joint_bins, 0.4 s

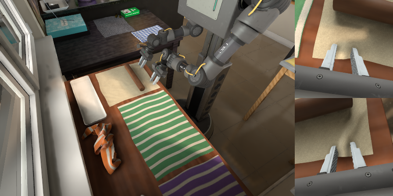R joints -28 -7 16 117 -15 -57 2, 319 -303 817, 51 -4 -86, -7 -100 0, 29. L joints 30 -3 -100 85 1 -86 96, 334 -100 817, 50 -4 -86, -7 -100 0, 31. Torso joints 901. Camera 783 602 1606, -32 -57 -76, -86 51 -1

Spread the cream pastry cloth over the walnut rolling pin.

128 127 126 128 130 126 126 44 129 126 126 126 129 129 129 45 128
